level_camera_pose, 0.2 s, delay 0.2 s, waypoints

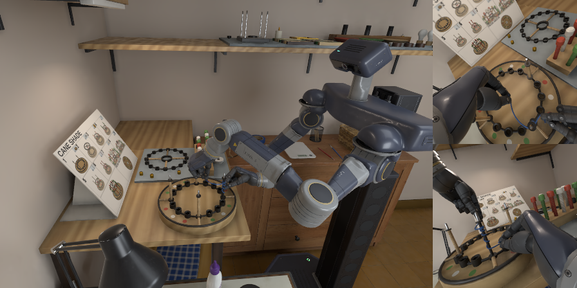R 51 578 809, -77 31 -56, -64 -47 61, 0, tips 11 42 125, 18 49 125, 6 45 64, -11 43 56, -22 41 51. L -29 508 767, 18 97 19, 96 -13 -24, 0, tips 14 -41 125, 17 -51 126, 6 -45 63, -10 -43 56, -22 -42 50. Base. Camera 639, 1 44 90, 100 -3 0
R513644452423531444436453561000t500500500i500500500m500500500r500500500l500500500 L493627442518597519596487476000t500500500i500500500m500500500r500500500l500500500 B500500500

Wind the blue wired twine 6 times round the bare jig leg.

Rt505514496i500490496m500499500r501500500l501499501 L495629451515599504596487476000t502479492i504520491
